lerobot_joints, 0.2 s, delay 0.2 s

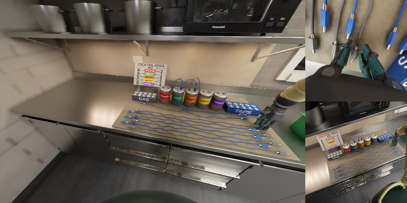R joints 135 26 -26 85 3 -46 57, 702 -681 44, -1 2 -100, 100 -9 -1, 29. Torso joints 661. Base. Camera 137 10 604, 80 10 -60, 13 -99 0
{"j1.pos": 135.2, "j2.pos": 25.7, "j3.pos": -26.3, "j4.pos": 85.3, "j5.pos": 3.3, "j6.pos": -45.6, "j7.pos": 56.8, "grip.pos": 26, "t1.pos": 660.6, "forward.pos": 0.0, "left.pos": 0.0, "turn_left.pos": 0.0}

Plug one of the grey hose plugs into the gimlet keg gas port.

{"j1.pos": 134.0, "j2.pos": 26.1, "j3.pos": -25.8, "j4.pos": 85.2, "j5.pos": 3.5, "j6.pos": -44.5, "j7.pos": 56.7, "grip.pos": 26, "t1.pos": 660.7, "forward.pos": 0.1, "left.pos": 0.0, "turn_left.pos": 0.0}
